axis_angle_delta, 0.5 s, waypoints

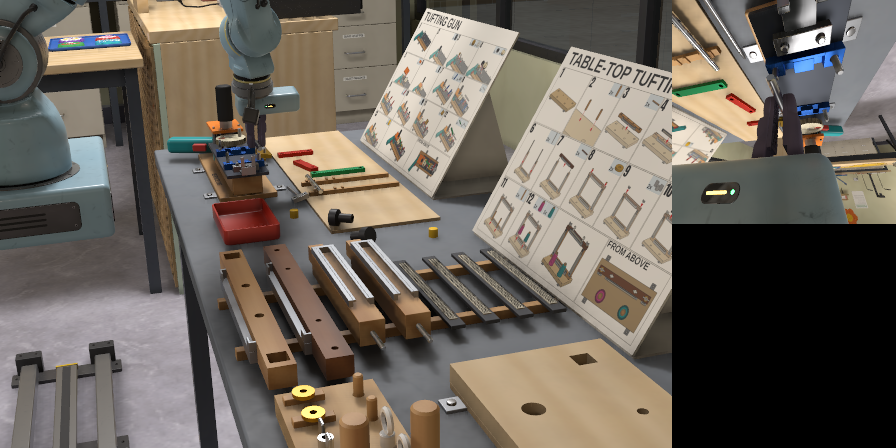R 436 138 842, 0 20 -98, -100 1 0, 6. Base. Camera 177 -1373 1218, 24 91 -33, 96 -27 -4

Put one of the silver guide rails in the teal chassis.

position: -1.4 0.9 -1.2; rotation: 0.42 0.90 0.07 0.2; gripper: 0.0
base: 0.0 0.0 0.0
